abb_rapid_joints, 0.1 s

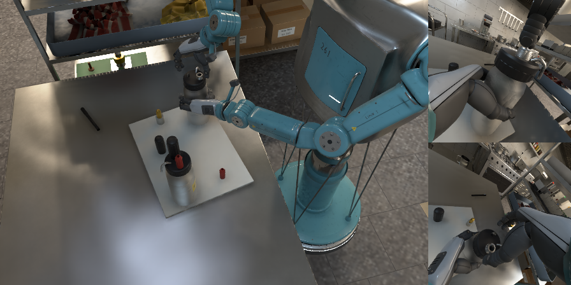R joints 117 42 -126 123 -113 90 -45, 434 -267 1070, -1 0 -100, 58 -81 0, 78, tips 15 0 124, 24 93 125, 7 93 125. L joints 38 -12 -66 57 31 -14 71, 430 -276 942, -17 -88 -43, -98 19 1, 72, tips 16 -6 125, 21 -98 126, 5 -89 126. Torso joints 405. Base. Camera 758 554 1888, -25 -53 -81, -89 46 -3
T_ROB_R: MoveAbsJ [116.9,42.2,-126.1,123.3,-113.3,89.8,-44.5], vmax, fine, tool0;
T_ROB_R: g_MoveTo 78.1;
T_ROB_R: Set_thumb [15.0,0.0,124.3];
T_ROB_R: Set_index [24.2,93.2,125.3];
T_ROB_R: Set_middle [6.8,93.1,125.2];
T_ROB_L: MoveAbsJ [38.2,-11.7,-66.4,56.9,30.5,-13.6,70.7], vmax, fine, tool0;
T_ROB_L: g_MoveTo 72.4;
T_ROB_L: Set_thumb [16.0,-6.5,124.6];
T_ROB_L: Set_index [21.4,-98.4,126.3];
T_ROB_L: Set_middle [4.9,-89.4,126.0];
Set_torso [405.2];
Set_base [0.0,0.0,0.0];

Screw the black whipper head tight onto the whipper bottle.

T_ROB_R: MoveAbsJ [116.9,54.6,-126.0,130.7,-127.7,77.9,-70.5], vmax, fine, tool0;
T_ROB_R: Set_thumb [15.1,0.2,124.3];
T_ROB_R: Set_index [24.2,93.0,125.3];
T_ROB_R: Set_middle [6.8,93.0,125.2];
T_ROB_L: MoveAbsJ [38.1,-11.8,-66.5,56.4,30.0,-13.4,70.9], vmax, fine, tool0;
T_ROB_L: g_MoveTo 57.5;
T_ROB_L: Set_thumb [14.8,-38.8,120.5];
T_ROB_L: Set_index [21.3,-88.8,128.3];
T_ROB_L: Set_middle [4.6,-77.1,124.7];
Set_base [0.0,-0.2,0.0];
